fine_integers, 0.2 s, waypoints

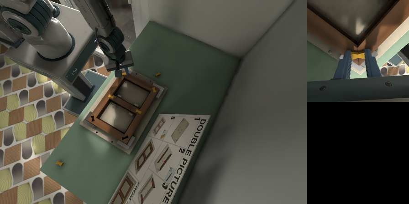R 365 23 888, 0 0 -100, -78 -62 0, 23. Base. Camera 639 -255 1522, -14 30 -94, 92 40 -1
36453,2308,88803,28281,-13676,-21,2293,0,0,0

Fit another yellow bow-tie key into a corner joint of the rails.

36455,2304,88659,28422,-13524,-5,0,4,-2,-2
